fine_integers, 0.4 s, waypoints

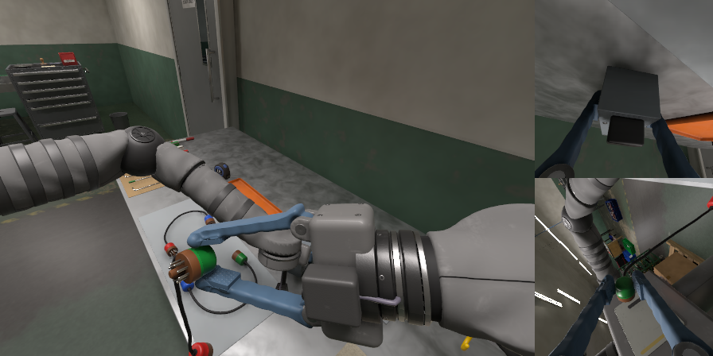R 333 -57 381, -33 89 -31, -22 -39 -89, 29. L 668 26 27, 62 18 -77, -27 96 0, 63. Camera 242 -210 589, 65 54 -53, 65 -76 2
33344,-5724,38124,-19155,-23,4819,2911,66819,2582,2721,-3361,24237,1272,6322

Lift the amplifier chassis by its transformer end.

33342,-5727,38138,-19143,-23,4823,2,66818,2581,2724,-3360,24242,1270,5356
